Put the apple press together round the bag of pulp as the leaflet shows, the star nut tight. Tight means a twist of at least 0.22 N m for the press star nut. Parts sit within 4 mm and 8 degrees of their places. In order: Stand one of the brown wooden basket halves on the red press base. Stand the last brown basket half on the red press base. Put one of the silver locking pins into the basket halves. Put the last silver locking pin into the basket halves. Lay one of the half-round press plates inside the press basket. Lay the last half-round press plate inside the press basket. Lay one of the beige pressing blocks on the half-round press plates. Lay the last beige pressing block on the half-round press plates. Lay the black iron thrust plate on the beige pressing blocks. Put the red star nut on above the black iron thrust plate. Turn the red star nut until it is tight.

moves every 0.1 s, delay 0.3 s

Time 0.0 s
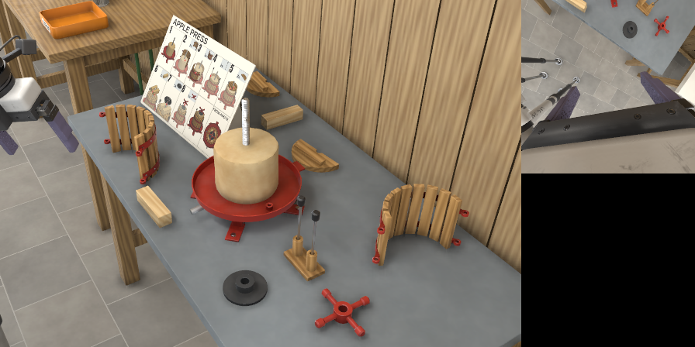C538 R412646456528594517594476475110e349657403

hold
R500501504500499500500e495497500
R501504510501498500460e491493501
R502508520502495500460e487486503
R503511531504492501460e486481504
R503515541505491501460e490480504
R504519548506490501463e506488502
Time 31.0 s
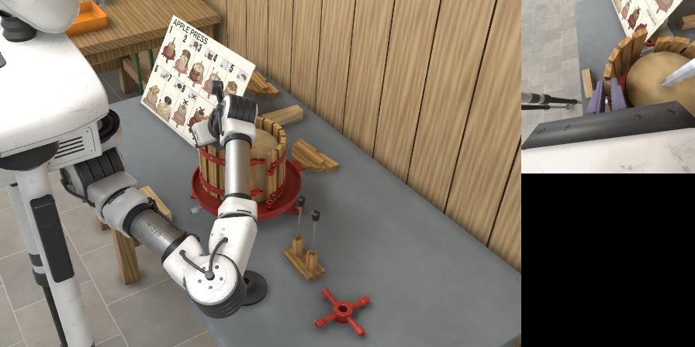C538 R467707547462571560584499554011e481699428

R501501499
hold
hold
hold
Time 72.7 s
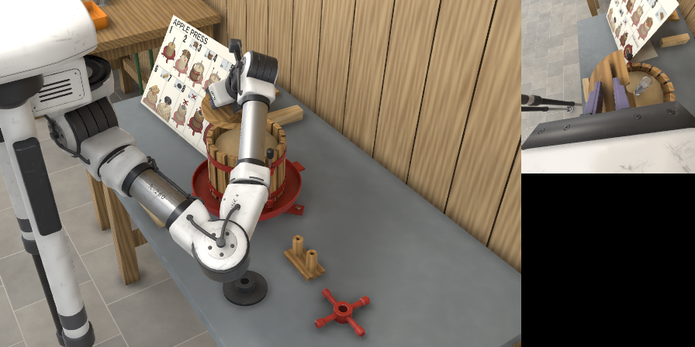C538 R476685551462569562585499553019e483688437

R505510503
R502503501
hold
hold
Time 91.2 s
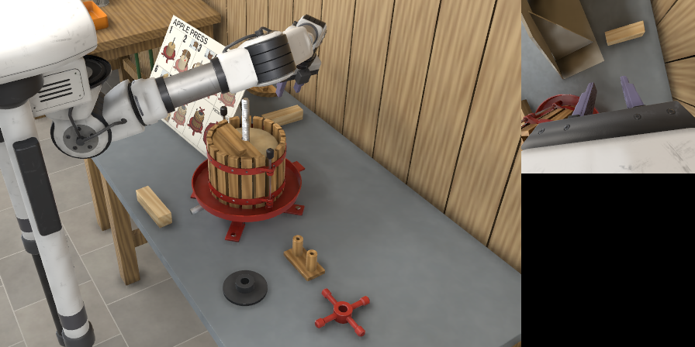C538 R518711616481591536589500546044e502631513

Re484477519
Re484480518
R501500500
hold
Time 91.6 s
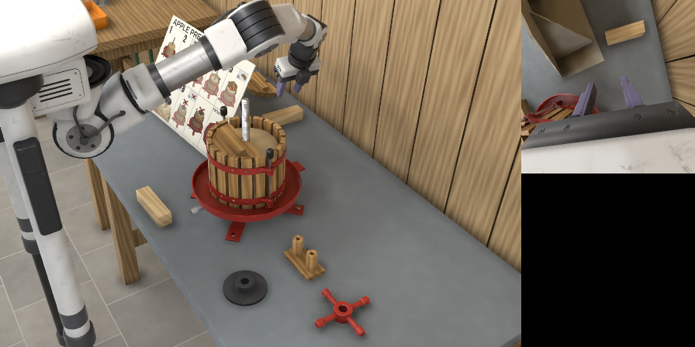C538 R518711616481591536589500546044e495620520

hold
hold
hold
B500501500
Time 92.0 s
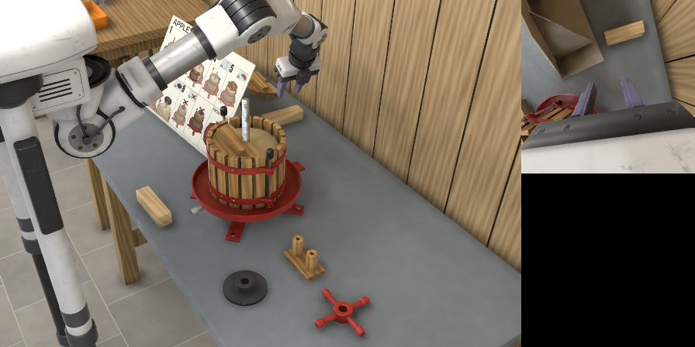C538 R518711616481591536589500546044e493618523

B502505500
B505511500
B508517500
B510523500
B512528500
B514533500
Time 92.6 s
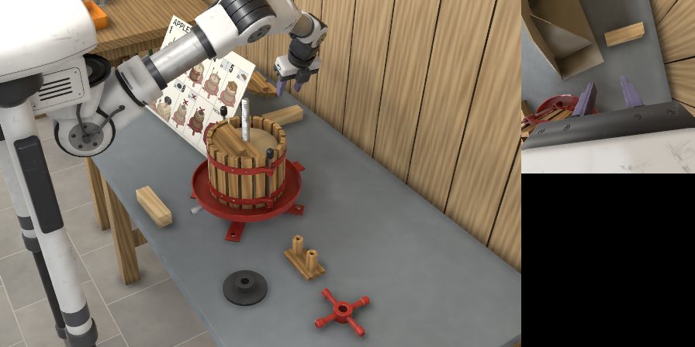C538 R518711619481591536589500546044e493618527

B516537501
B517540501
B518542500
B519543500
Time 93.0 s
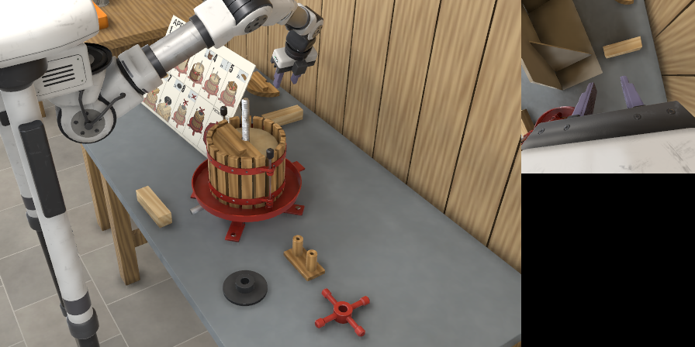C538 R516711632481591536589500546044e490618541

B519543500
R500500500 B518542500
B518541500
B517539501
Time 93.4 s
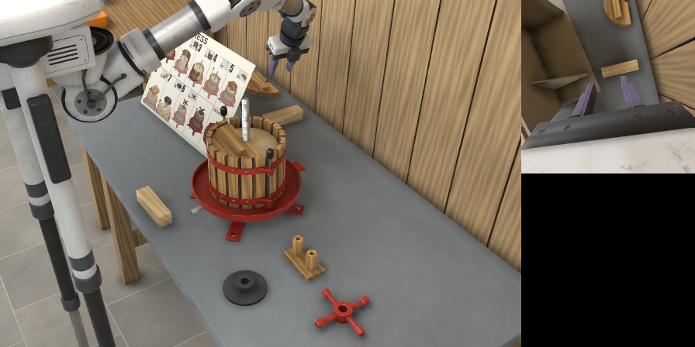C538 R512711652481591536589500546044e487618561

B516536501
B513532500
B511527500
B509521500
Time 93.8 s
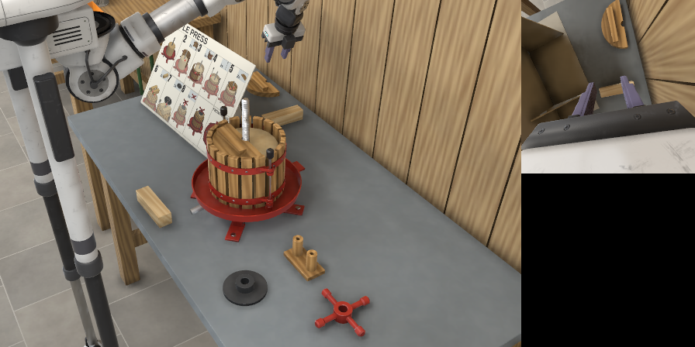C538 R509711670481591536589500546044e484618578

B507515500
B505510500
hold
hold
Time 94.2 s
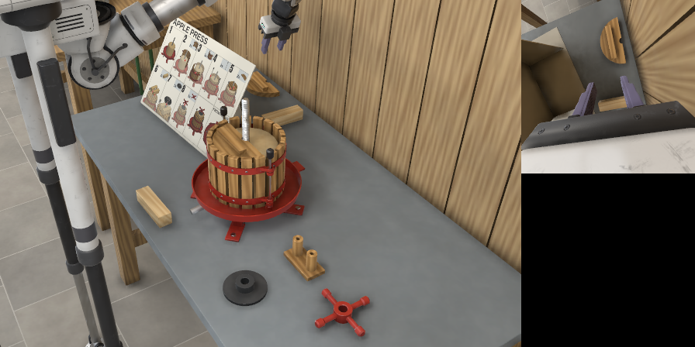C538 R508711681481591536589500546044e483618588

hold
hold
hold
R500501501
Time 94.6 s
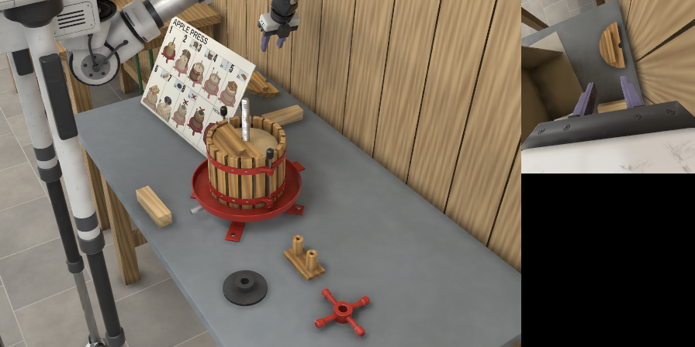C538 R507711683481591536589500546044e483618590

R498505504e503506501
R496511508e506514502
R493520515e508523507
R491528522e508532512
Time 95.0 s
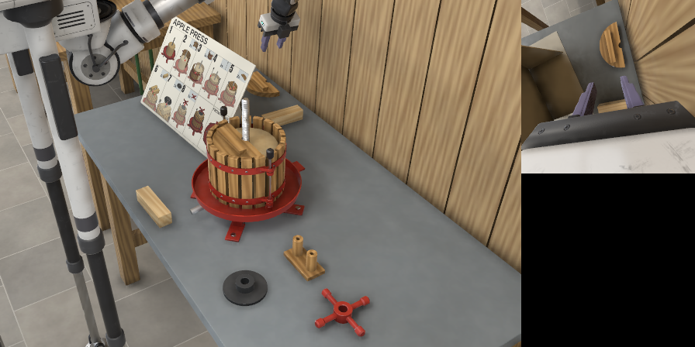C538 R507711683481591536589500546044e483618590

R489536529500499500500e506541518
R488541533e504550523
R489541533e499549526
R490538531500500499500e493542527
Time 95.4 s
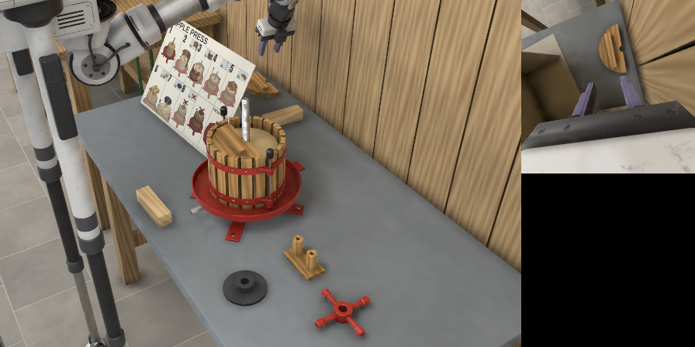C538 R504720691481591536589501546044e486632595

R492532526e489532526
R494525520
R497514511
hold
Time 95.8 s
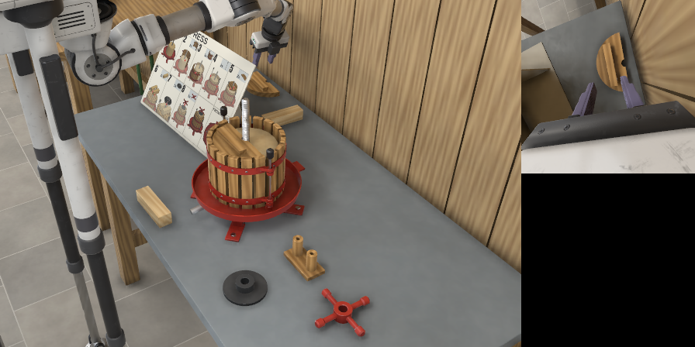C538 R500736704480591535588501547044e484650606

hold
hold
hold
R501504500
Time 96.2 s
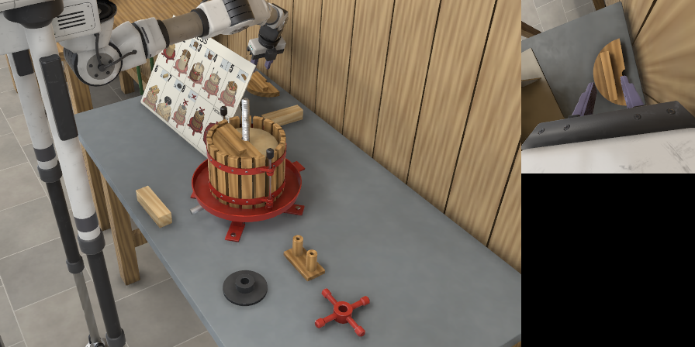C538 R499741708481591535588500547044e482653609

R501509500
R500516500
R499521500
R500523500e499521499
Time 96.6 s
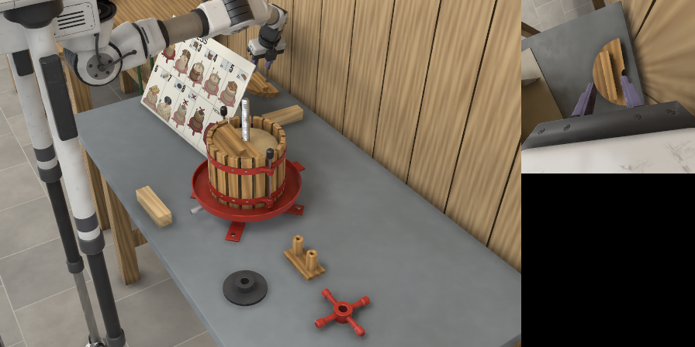C538 R499743708481591536588500547044e482654609

R500522500
R501518500
R500512500
R500507500
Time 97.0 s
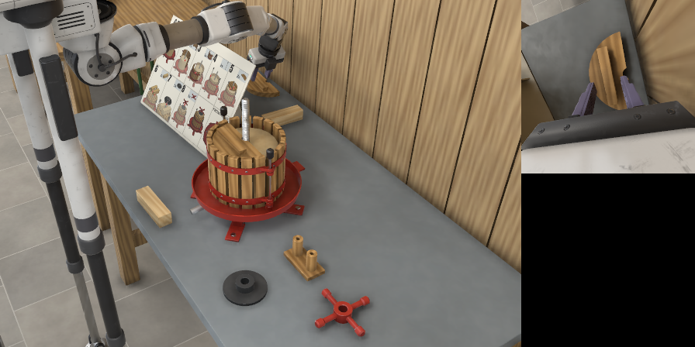C538 R499752708481591535588500547044e482662610

hold
hold
hold
R500500500500500499460
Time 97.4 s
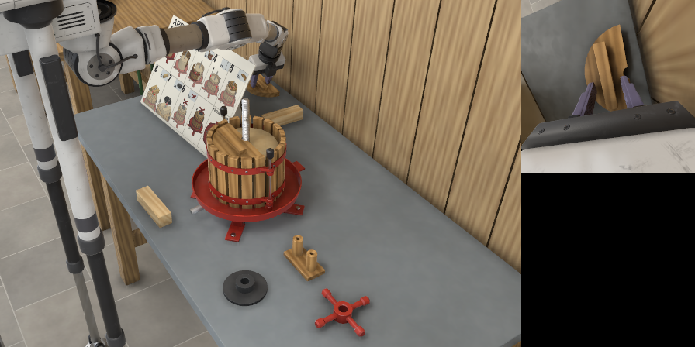C538 R499755708481591536588500547044e481665610

R500500500500500499460
R500500500500500500460
hold
R500500500500500500467
hold
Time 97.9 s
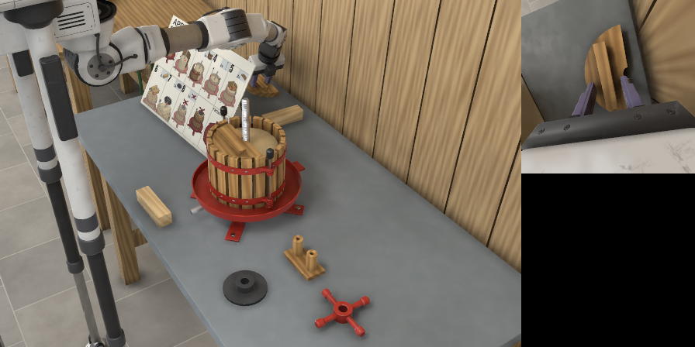C538 R499755708481592536588500547033e481665610

hold
hold
hold
hold
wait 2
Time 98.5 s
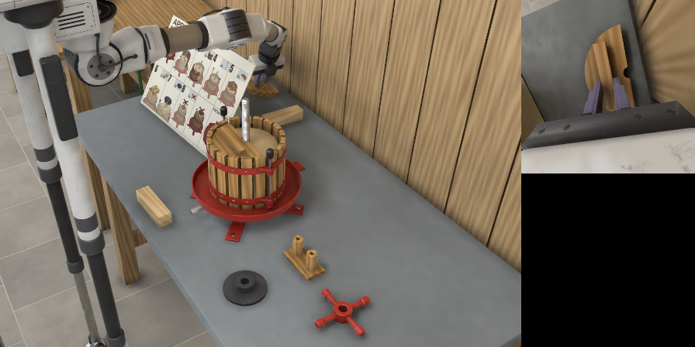C538 R499755708481592536588500547019e481665610

R500497500
R500492499
R502484496500501500500
R504477492
R506470485501502500500
R509465477501503500500
R512462469500503501500
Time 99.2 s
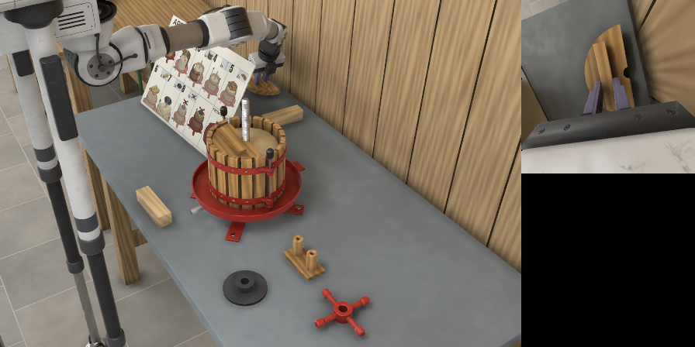C538 R500751707482592536589500546019e483660608

R514460464500503501500
R515460462500504501500
R514460461500504501500
R514460461500504501500e507471458
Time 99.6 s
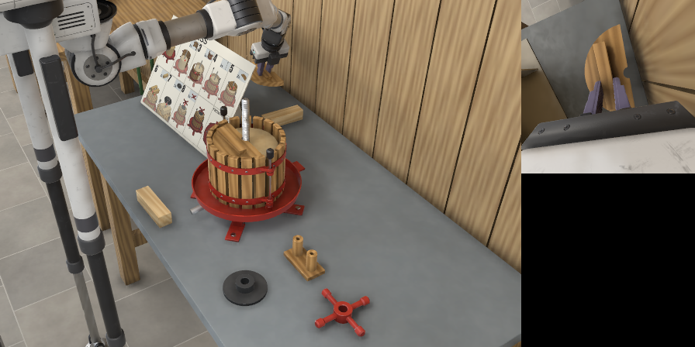C538 R503739698483591537590499543019e488648598

R515460461500504500500e505475456
R515460462500504500500e504481455
R514460462500504501500e503488454
R515460461500504501500e501491454
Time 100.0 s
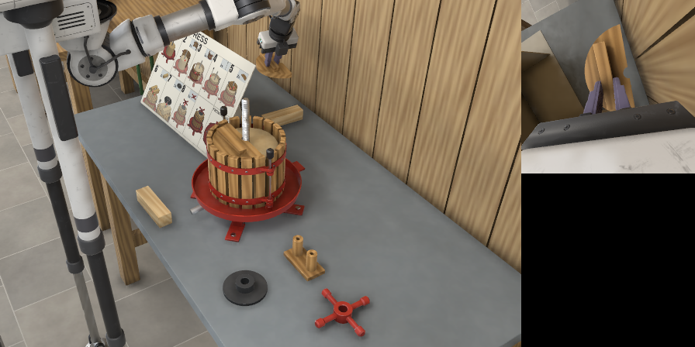C538 R510721680485591538593500537019e492631576

R516460461500504500500e499494454
R515462462500505500500e498497456
R515465463500506501500e497499459
R514473466500509501500e497503463
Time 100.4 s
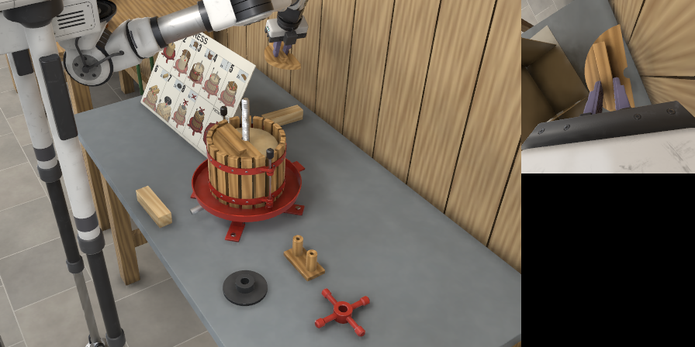C538 R516704664488591539595500532019e493627557

R514481470500512500500e495501468
R514490473500515500500e494501472
R514496476500517500500e494501475
R513501477500519500500e494501477
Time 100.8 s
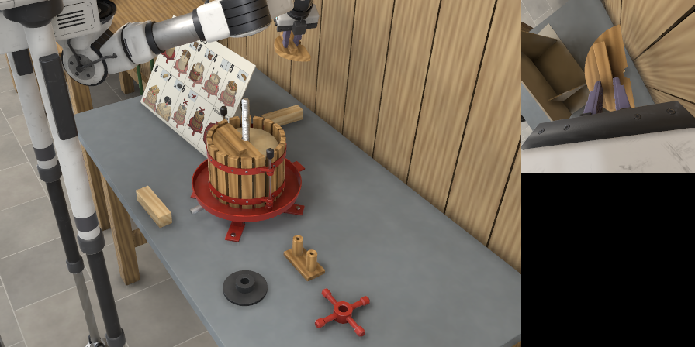C538 R522692649492591540598500521019e491627541

R513502478500519500500e495503479
R513502477500520500500e494500481
R513502477501520500500e493500481
R512503477501519500500e494502482
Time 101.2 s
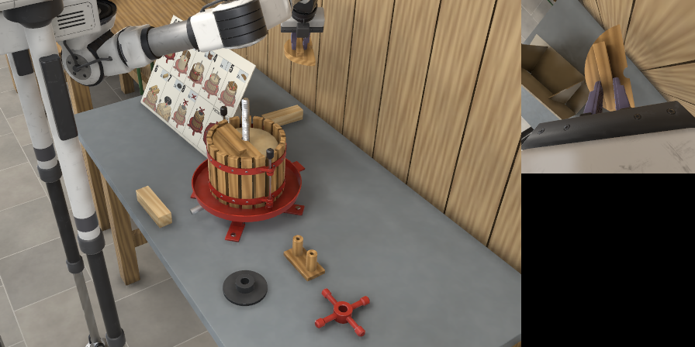C538 R527690638502591540600500496019e489627532

R512503477500519500500e494500485
R510502478500520500500e494501485
R507502479500520500500e494502485
R503501480500519500500e494505484
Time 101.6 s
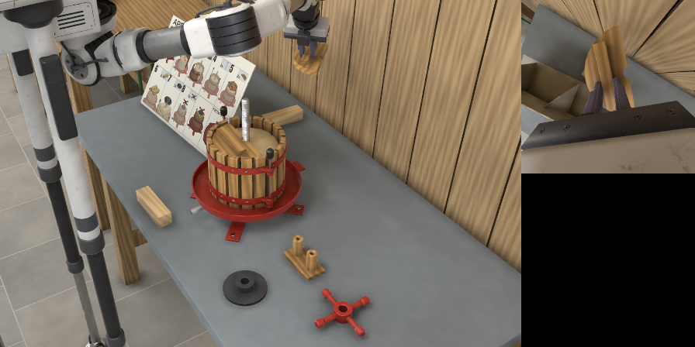C538 R533692629513591539595500468019e486627524

R499500482500519500500e494501488
R495499483500520500500e493497489
R492499484499520500500e494500489
R491499484499519500500e494498490
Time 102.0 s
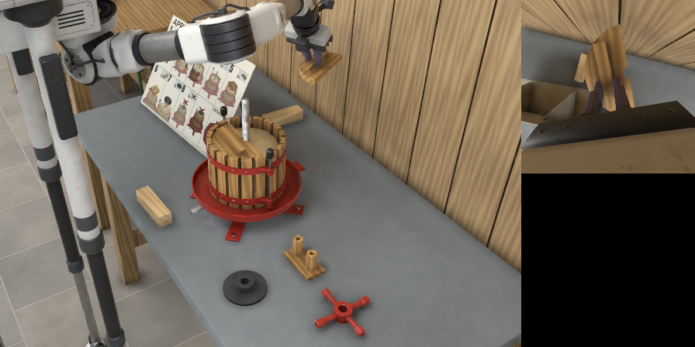C538 R535693620524591534582500443019e484628518

R490500484500519500500e495501491
R491499483500520500500e496503492
R490500484500520500500e495500492
R491499484500520500500e496498495
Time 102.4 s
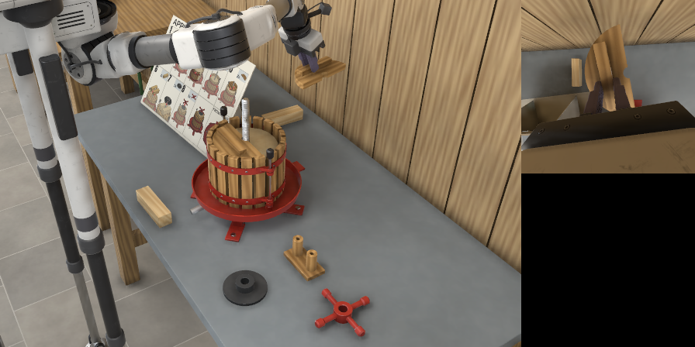C538 R532692613532591526563500422019e481628514

R490499484500519500500e498505494
R490499484500519500500e499506496
R490500483500520500500
R490499483499520500500
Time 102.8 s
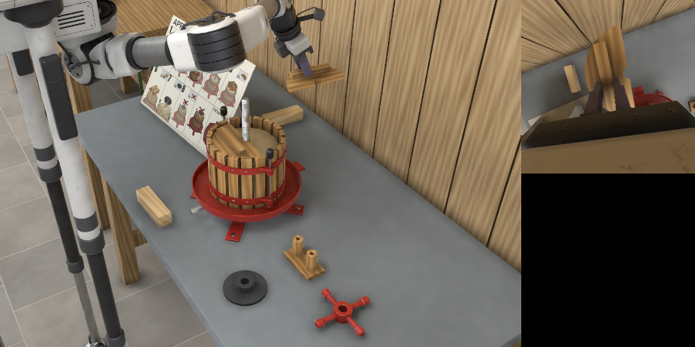C538 R528692607538591516538500407019e480629511

R489500483499519500500e499501498
R489500484500519500500e501510496
R490500484500520500500e500505496
R490499483500520500500e498497499
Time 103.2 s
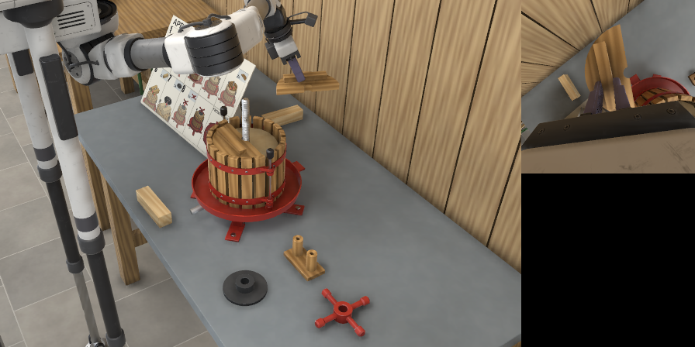C538 R524692599541591504510500400019e479628510

R489499484499519500500
R489499484499519500500
R489500483500520500500
R488500483500520500500
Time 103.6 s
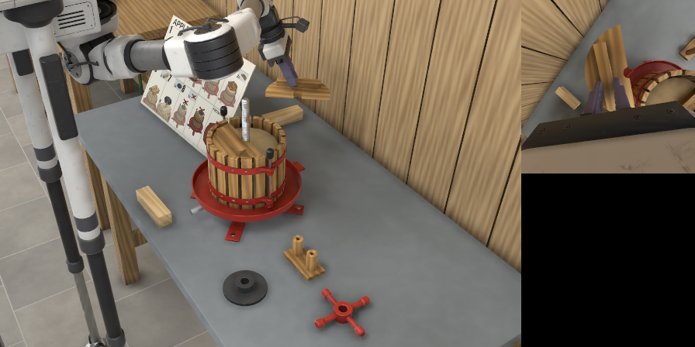C538 R520692592541591493482500402019e478629508

R488499483500520500500
R489499484500519501500
R488499484500519501500
R488499484499519500500
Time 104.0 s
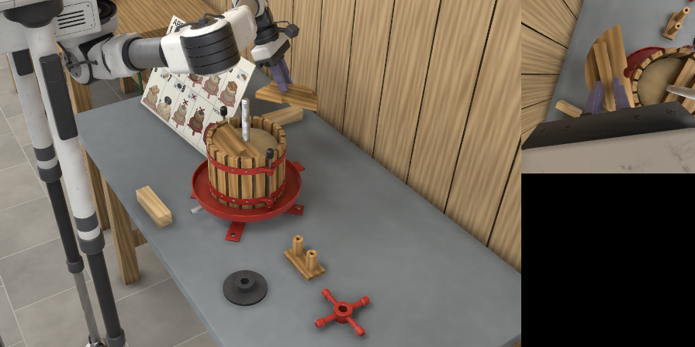C538 R515692585537591481455500411019e477626508

R488500484499519500500
R487502484499519500500
R487504485500517500500
R486508486500513500500
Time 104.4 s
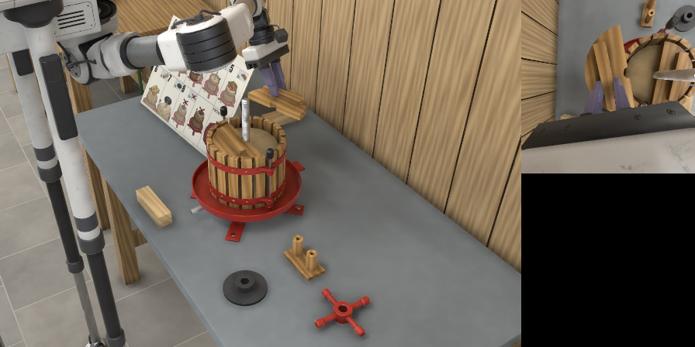C538 R510692579530591472432500427019e475624507

R487512488500509500500
R491509493500505500500
hold
hold
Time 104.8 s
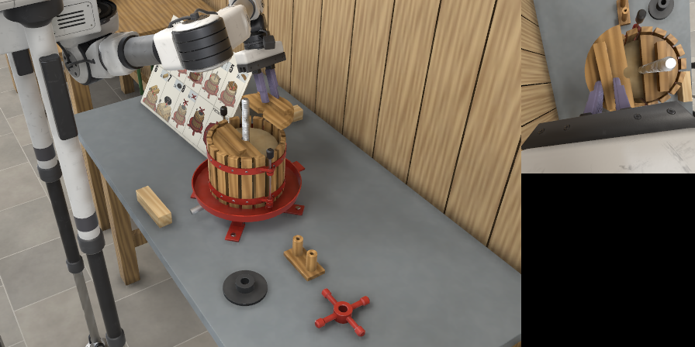C538 R504695572523591466417500444019e474625505

hold
R496506497
R492511495500500501500
R494509496
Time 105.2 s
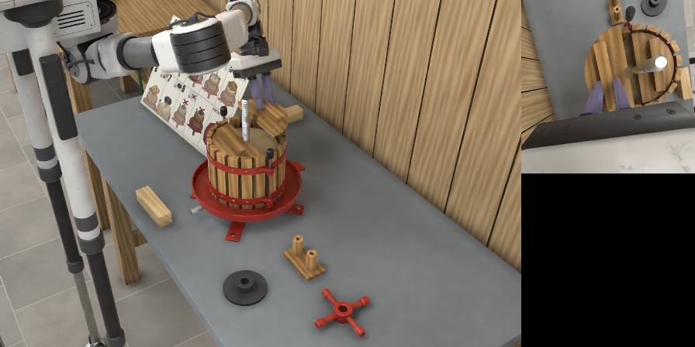C538 R503696571522591465416500446019e473625504

R498503499
hold
hold
hold
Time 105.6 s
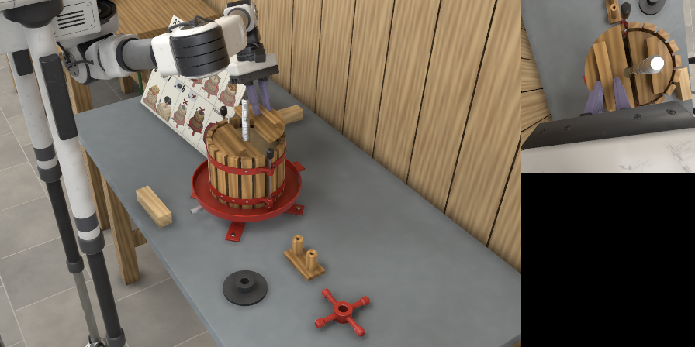C538 R501700570522591466416500446019e473626503

R499501499
R498502498
R496503496
R495504495500500499500
R495505495501501499500
R497504497
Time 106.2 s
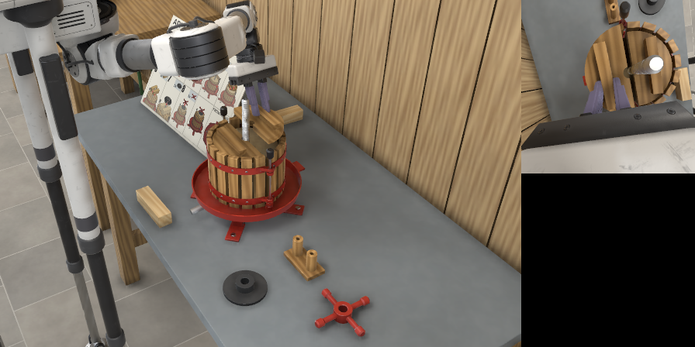C538 R500701569522591466416500446019e473626503

R498502498
hold
hold
hold
